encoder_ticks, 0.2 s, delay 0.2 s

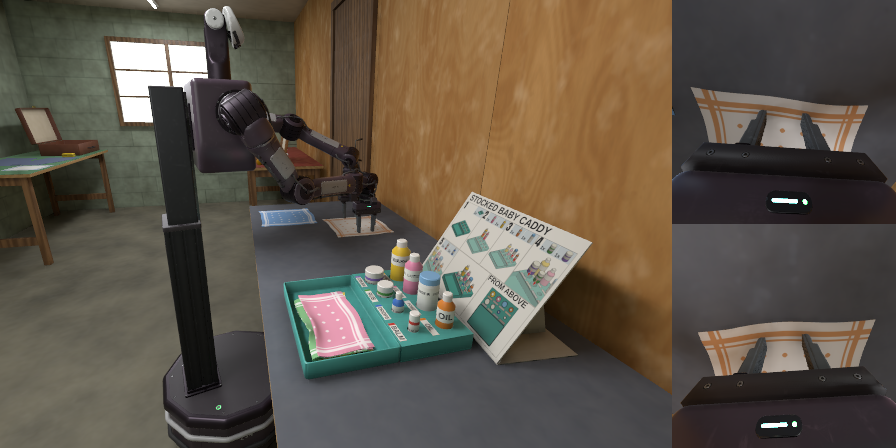R joints 32 -10 -16 57 8 -91 -69, 591 -58 19, 0 0 -100, -99 16 0, 51. L joints 81 2 -126 34 -60 23 32, 626 138 22, 0 0 -100, 99 -16 0, 49. Torso joints 764. Base. Camera -139 -1203 493, 43 84 -32, 89 -45 1
2414,1930,1865,2698,2138,1018,1258,51,2969,2074,612,2437,1370,2312,2415,49,764,0,0,2048

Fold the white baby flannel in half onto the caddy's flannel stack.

2411,1930,1866,2691,2136,1034,1259,48,2967,2073,611,2433,1371,2313,2415,49,763,0,0,2048
